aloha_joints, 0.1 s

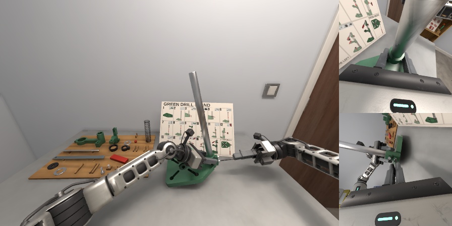R joints 64 64 -76 60 -20 82 -38, 493 -325 102, 14 95 -28, 40 -31 -86, 4. L joints 59 1 -65 71 -95 38 -30, 502 -215 94, 15 -91 -39, -98 -20 9, 38. Torso joints 356. Base. Head -5 21. Camera 133 -8 449, 93 -8 -36, -8 -100 0
[1.023, 0.024, -1.131, 1.233, -1.652, 0.668, -0.529, 0.34, 1.119, 1.118, -1.323, 1.055, -0.348, 1.437, -0.667, 0.04, 0.356, 0.000, 0.000, 0.000, -0.083, 0.365]

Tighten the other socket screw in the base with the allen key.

[1.024, 0.030, -1.130, 1.246, -1.657, 0.662, -0.523, 0.01, 1.119, 1.125, -1.318, 1.065, -0.346, 1.442, -1.026, 0.00, 0.355, 0.000, 0.000, 0.000, -0.082, 0.365]
